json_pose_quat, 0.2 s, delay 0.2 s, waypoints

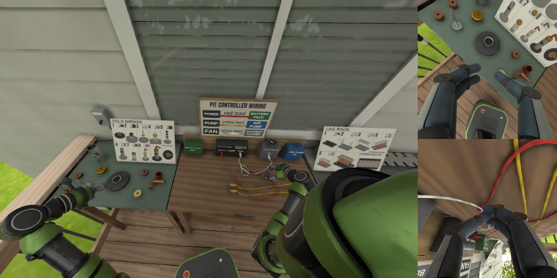R 425 -494 46, 42 37 -83, -82 54 -17, 0, tips 0 -1 142, 12 1 144, -12 0 144. L 498 368 231, 57 8 -82, 30 -95 12, 23, tips 0 20 145, 12 -20 147, -12 -20 147. Base. Head -17 46. Camera 109 -24 824, 66 -21 -72, -30 -95 0
{"right": {"position": [0.425, -0.494, 0.046], "rotation": [0.287, -0.475, 0.829, 0.061], "gripper": 0.000, "thumb": [0.000, -0.001, 0.142], "index": [0.012, 0.001, 0.144], "middle": [-0.012, 0.000, 0.144]}, "left": {"position": [0.498, 0.368, 0.231], "rotation": [0.009, 0.938, 0.165, 0.304], "gripper": 0.023, "thumb": [0.000, 0.020, 0.145], "index": [0.012, -0.020, 0.147], "middle": [-0.012, -0.020, 0.147]}, "base": [0.000, 0.000, 0.000], "head": [-0.302, 0.801]}

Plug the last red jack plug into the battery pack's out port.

{"right": {"position": [0.426, -0.493, 0.042], "rotation": [0.296, -0.452, 0.838, 0.071], "gripper": 0.001, "thumb": [0.000, 0.020, 0.128], "index": [0.012, -0.017, 0.134], "middle": [-0.012, -0.017, 0.134]}, "left": {"position": [0.498, 0.369, 0.231], "rotation": [0.005, 0.939, 0.164, 0.303], "thumb": [0.000, 0.021, 0.145], "index": [0.012, -0.020, 0.146], "middle": [-0.012, -0.020, 0.146]}}
